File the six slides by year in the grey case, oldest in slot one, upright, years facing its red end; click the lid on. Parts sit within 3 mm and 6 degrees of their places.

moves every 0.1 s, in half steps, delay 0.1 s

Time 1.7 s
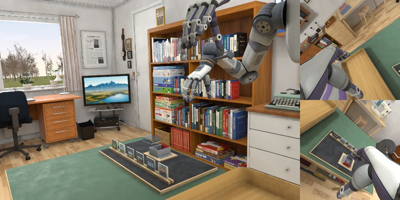C508 R552533496500600500418500443096t515488623i521606624m504606625r487607622l472604602e628512563 L534486399500600500582500557096t515512623i521394624m504394625r487393622l472396602e616465362

hold
Rm500498500
Ri498500500m500481499r500489501l500498501
Ri496500500m500456485r500458494l502476507
Ri495500500m502445462r502437467l506446496
Rm502459456r503449447l507439468
Ri498500500m502482469r502476456l505461455
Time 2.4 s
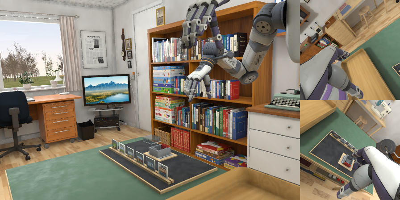C508 R552533496500600500418500443076t515488623i517605624m505553600r488550603l476563606e628512563 L534486399500600500582500557096t515512623i521394624m504394625r487393622l472396602e616465362

Rr501496479l501489465
Rm500499494l500501483
Rt500501500i500499500m500500495r500501495
R490496497502494501500t500511501i500489501r500501496l501500497
R474488493502484501500t500514501i500488501
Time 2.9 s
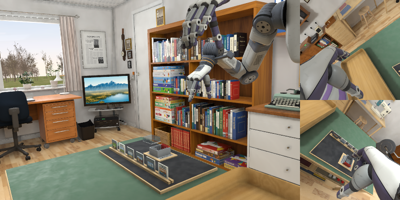C508 R552533496500600500418500443070t515489623i516604624m506544575r490540568l478539560e628512563 L534486399500600500582500557096t515512623i521394624m504394625r487393622l472396602e616465362

R450476488503470502500t500515501i500485501
R427466482504456505500t500513500i500486500
R412458481505448507500t500503500i500497500
R407456478507444508500t500512500i500489500m500500498r500500498l500500499
R407456478505442507500t500505500i500496500m501500500r500500499l500500499
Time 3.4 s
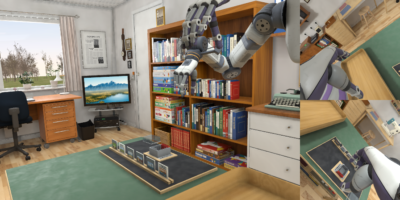C508 R537526492496600503441500420043t515507624i516586625m506544574r490540566l479539560e608505567 L534487399500600500582500557096t515512623i521394624m504394625r487393622l472396602e616465362

R408456476504442509500m500500501r500501500l500501500
R410456477501442510500t500506499i500493499m500500501l501500500
R413458479501444510500t499500500i500501500r500500501l500500501
R426464484500454509500t500499500
R446472490501468507500i499504500
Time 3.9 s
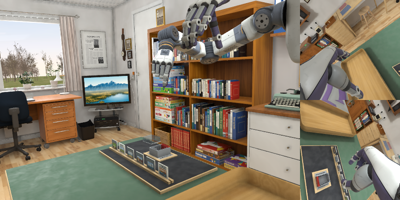C508 R514515486487599502486501401031t515515624i516578625m506544574r490540566l479539560e579485566 L534486399500600500582500557096t515512623i521394624m504394625r487393622l472396602e616465362

R469484494500482504500
R488494498499492502500
hold
hold
hold
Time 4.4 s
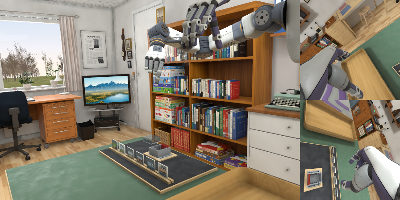C508 R508512485485599500497500400034t515513624i515580625m506544574r490540566l479539560e572478563 L534486399500600500582500557096t515512623i521394624m504394625r487393622l472396602e616465362

hold
R501506498e500508500 L500506500e500506500
R500514500e500516500 L500516500e500516500
R500526500e500528500 L500528500e500528500
R500536500e500538500 L500536500e500538500
R500548500e500546500 L500546500e500546500
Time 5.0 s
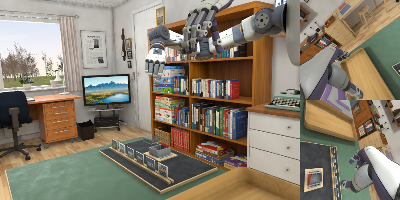C508 R508516485484599500497500400034t515513624i515580625m506544574r490540566l479539560e572481563 L534490399500600500582500557096t515512623i521394624m504394625r487393622l472396602e616468362

R500556500e500552500 L500556500e500552500
R500560500e501554498 L500560500e501556498
R500554500e501552498 L500554500e500552500
R500548500e500546500 L500548500e500546500
R500544500e500546500 L500544500e500544500
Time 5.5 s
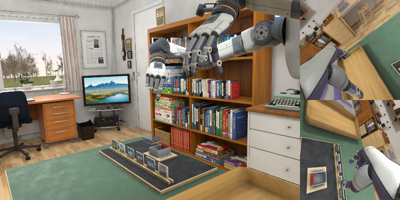C508 R508530485485599500497500400034t515513624i515580625m506544574r490540566l479539560e572493563 L534504399500600500582500557096t515512623i521394624m504394625r487393622l472396602e616480362

R500546500e500544500 L500546500e500546500
R500544500e500544500 L500544500e500544500
R500542500e500542500 L500542500e500544500
R500538500e500542500 L500538500e500540500
R500538500e500540500 L500540500e500540500
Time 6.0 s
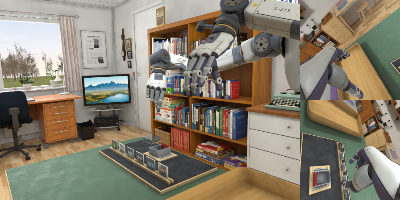C508 R508541485485599500497500400034t515513624i515580625m506544574r490540566l479539560e573504563 L534515398500600500582500557096t515512623i521394624m504394625r487393622l472396602e616492362

R500540500e500540500 L500540500e500540500
R500544500e500542500 L500542500e500542500
R500546500e500544500 L500544500e500544500
R500546500e500544500 L500546500e500544500
R500540500e500540500 L500540500e500540500
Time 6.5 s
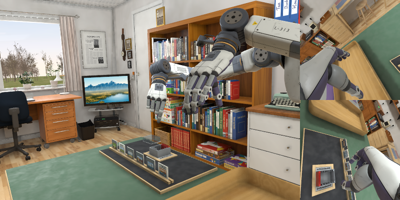C508 R508551485484599500497500400034t515513624i515580625m506544574r490540566l479539560e573515563 L534525399500600500582500557096t515512623i521394624m504394625r487393622l472396602e616502362

R500536500e500538500 L500538500e500538500
R500536500e500538500 L500538500e500538500
R500538500e500540500 L500540500e500540500
R500540500e500540500 L500538500e500540500
R500540500e500540500 L500538500e500540500
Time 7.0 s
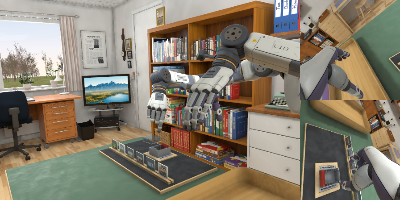C508 R508561485484599500497500400034t515513624i515580625m506544574r490540566l479539560e572525563 L534535399500600500582500557096t515512623i521394624m504394625r487393622l472396602e616512362

R500536500e500538500 L500536500e499538502
R500528500e497532501 L500528500e499532502
R500518500e497524501 L500518500e497522501
hold
hold
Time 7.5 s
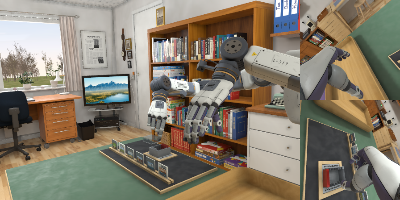C508 R508568485485599500497500400034t515513624i515580625m506544574r490540566l479539560e572533563 L534542398500600500582500557096t515512623i521394624m504394625r487393622l472396602e616520362

hold
hold
hold
R480504498501488503500
R460506494500476504500
R433510488499462506500e447554427
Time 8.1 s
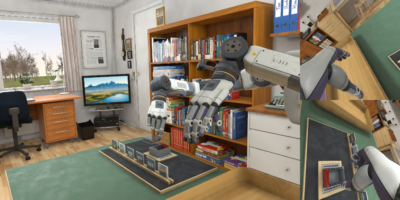C508 R507568485484599500500500400034t515513624i515580625m506544574r490540566l479539560e571534563 L534542399500600500582500557096t515512623i521394624m504394625r487393622l472396602e616520362

R420514483499452506500
R411514480500444509500
R407512478499442511500
R418512479497448510500
R437512485498460508500
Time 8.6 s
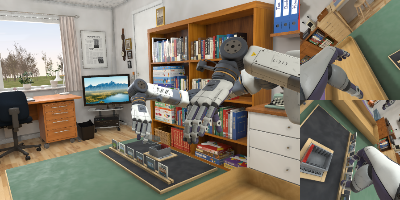C508 R488571481480597491539500408034t515513624i515580625m506544574r490540566l479539560e555543539 L534542399500600500582500557096t515512623i521394624m504394625r487393622l472396602e616520362

R463510493500476504500
R482506499501490503500
hold
R499500502
hold
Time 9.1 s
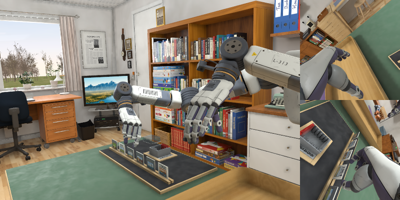C508 R479573479479597486557500418034t515513624i515580625m506544574r490540566l479539560e548540525 L534542398500600500582500557096t515512623i521394624m504394625r487393622l472396602e616520362

R500502500
R500512500
R500522500
R502530501
R502528501
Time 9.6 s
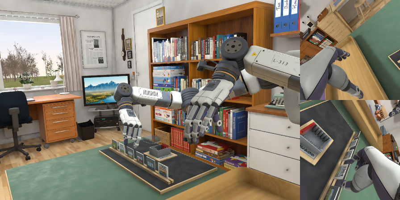C508 R479575479479597486556500417034t515513624i515580625m506544574r490540566l479539560e548541525 L534542399500600500582500557096t515512623i521394624m504394625r487393622l472396602e616520362

R500518500
hold
hold
hold
Rt500506500i501495500
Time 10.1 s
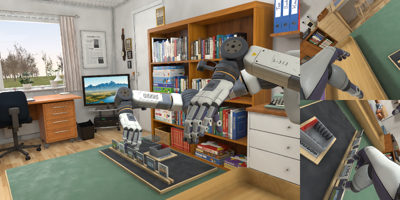C508 R479579479479597486556500417034t515513624i515580625m506544574r490540566l479539560e548542525 L534542398500600500582500557096t515512623i521394624m504394625r487393622l472396602e616520362

hold
Ri500495500
Rt500502500i500498500r500500499l500500499
Rt500504500i500496500m500500498r500500497l500500498
Rm500500497l501500497
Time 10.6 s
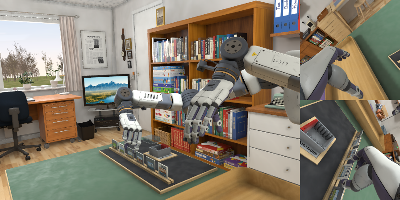C508 R479579479479597486556500417030t515516624i515578625m506544574r490540566l478539559e548542525 L534542398500600500582500557096t515512623i521394624m504394625r487393622l472396602e616520362

R500490500i500495500m500500497r500500497
R500470500m500500497r500500497l501501498
R508444502
R518422508
R540426518t500505499m500500498r500501499l500500499
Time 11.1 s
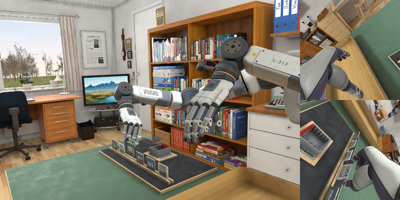C508 R480571479479597486557501418030t515516625i515577626m506544570r490540562l479540556e548540526 L534542398500600500582500557096t515512623i521394624m504394625r487393622l472396602e616520362

R568446526498500499500
R589476534498500499500
R598490539e565498610
R592498536
R584500534 L500500500
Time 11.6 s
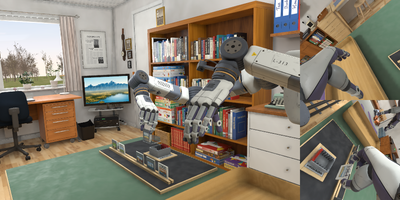C508 R500562487478596486556501417029t515516624i515577626m506544568r490541561l479540555e561539549 L534542399500600500582500557096t515512623i521394624m504394625r487393622l472396602e616521362

R574502528e558446585
R557508521
R542516515
R523514508
R510508503
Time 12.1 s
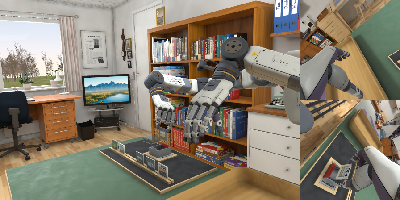C508 R513563492478597485556500417029t515516624i515577626m506544568r490541561l479540555e570530563 L534542399500600500582500557096t515512623i521394624m504394625r487393622l472396602e616521362

hold
hold
hold
R499516502500498500500
R498532503499498497500
R499540502
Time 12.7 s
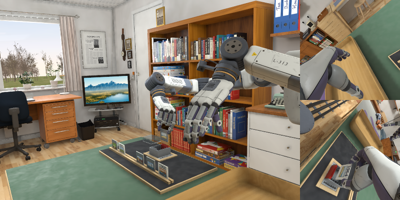C508 R514566492479597485557500418029t515516624i515577626m506544568r490541561l479540555e571530564 L534542399500600500582500557096t515512623i521394624m504394625r487393622l472396602e616521362

R499538502
R500536500
R500534500
R500532500
R500528500
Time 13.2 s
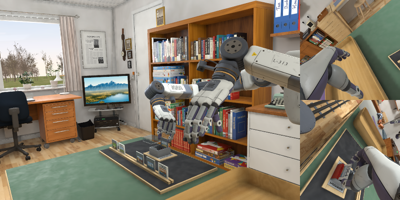C508 R514575492480597485557499418029t515516624i515577626m506544568r490541561l479540555e572535563 L534542399500600500582500557096t515512623i521394624m504394625r487393622l472396602e616521362

R500518500
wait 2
Rt500503500i501497500
Rt500501500i500499500
Rt500499500i500501500
Rt500497500i500503500
Ri500503500
hold
R500498500m500500503r500500502l500500502
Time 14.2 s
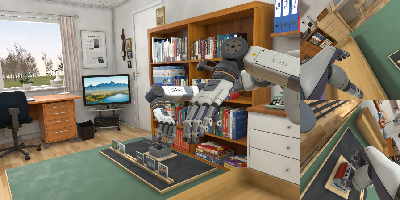C508 R514578492480597485557499418034t515513624i515581626m506544568r490541561l479540555e573536563 L534542399500600500582500557096t515512623i521394624m504394625r487393622l472396602e616521362

R501478498m500500504r500499503e498484503
R499460493m500500505e493480501
R496460461r500500502l500500502
R494476428m500500502r500500502
R490488403
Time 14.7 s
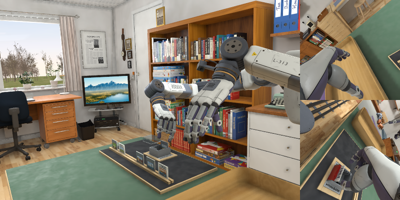C508 R514572488480597485557499418034t515513624i515581626m506544573r490540564l479540558e571534562 L534542399500600500582500557096t515512623i521394624m504394625r487393622l472396602e616520362

R489496393499500502500l500499501
R491500389
R490500391r500500501
R490502391
R490502391502500501500
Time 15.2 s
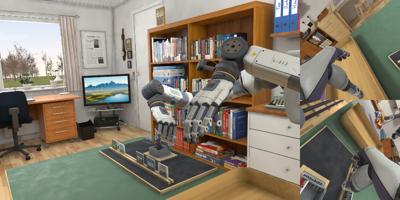C508 R511571461479597485557499418034t515513624i515581626m506544574r490540566l478539559e559546543 L534542399500600500582500557096t515512623i521394624m504394625r487393622l472396602e616520362

R492502392
R491502397
R494508421499502502500
R495514447
R499512474
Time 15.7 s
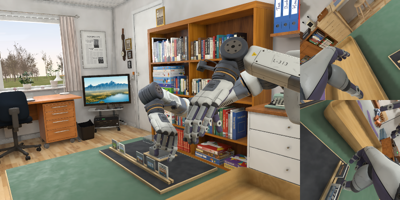C508 R509573436479597486557500418034t515513624i515581626m506544574r490540566l478539559e551551520 L534542398500600500582500557096t515512623i521394624m504394625r487393622l472396602e616520362

hold
hold
hold
R499512502
R499522502
R500530500
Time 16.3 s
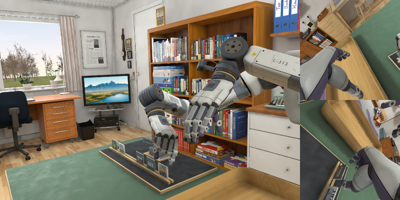C508 R509574435478597485557500418034t515513624i515581626m506544574r490540566l478539559e551552519 L534542399500600500582500557096t515512623i521394624m504394625r487393622l472396602e616520362

R500526500
R500516500
hold
hold
Rt500505500i500495500
hold
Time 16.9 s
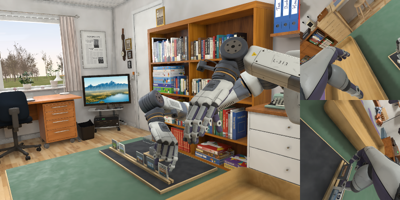C508 R509579435478597485557500418034t515513624i515581626m506544574r490540566l478539559e552554520 L534542399500600500582500557096t515512623i521394624m504394625r487393622l472396602e616520362

Rt500505500i500495500
Rt500501500
R500496500t500503499i501495499m500500498r500500498l501500499
R500478500m500500497r500500497l501500498
R501456503500504500500t501505499i501495499m500500497l501500497
R501432510500518500500m500500497r500500497
